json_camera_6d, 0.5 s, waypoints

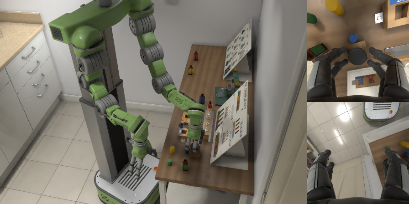R -45 289 1468, 6 75 66, 55 -57 61, 126, tips 18 -74 147, 18 74 147, -18 74 147, -18 -74 147. L 220 233 1678, 6 75 66, 47 -60 65, 52, tips 19 34 146, 18 -34 147, -18 -34 147, -18 34 147. Base. Camera 1350, -6 -75 -66
{"right": {"position": [-0.045, 0.289, 1.468], "rotation": [-0.832, -0.328, 0.447, 0.551, -0.574, 0.605], "gripper": 0.126, "thumb": [0.018, -0.074, 0.147], "index": [0.018, 0.074, 0.147], "middle": [-0.018, 0.074, 0.147], "ring": [-0.018, -0.074, 0.147]}, "left": {"position": [0.220, 0.233, 1.678], "rotation": [-0.882, -0.271, 0.385, 0.467, -0.604, 0.646], "gripper": 0.052, "thumb": [0.019, 0.034, 0.146], "index": [0.018, -0.034, 0.147], "middle": [-0.018, -0.034, 0.147], "ring": [-0.018, 0.034, 0.147]}, "base": [0.000, 0.000, 0.000]}

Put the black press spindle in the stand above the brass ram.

{"right": {"position": [-0.045, 0.290, 1.468], "rotation": [-0.832, -0.328, 0.447, 0.551, -0.575, 0.605], "gripper": 0.126, "thumb": [0.018, -0.074, 0.147], "index": [0.018, 0.074, 0.147], "middle": [-0.018, 0.074, 0.147], "ring": [-0.018, -0.074, 0.147]}, "left": {"position": [0.220, 0.234, 1.679], "rotation": [-0.882, -0.269, 0.387, 0.468, -0.602, 0.647], "gripper": 0.035, "thumb": [0.019, 0.023, 0.146], "index": [0.018, -0.023, 0.147], "middle": [-0.018, -0.023, 0.147], "ring": [-0.018, 0.023, 0.147]}, "base": [0.000, 0.000, 0.000]}
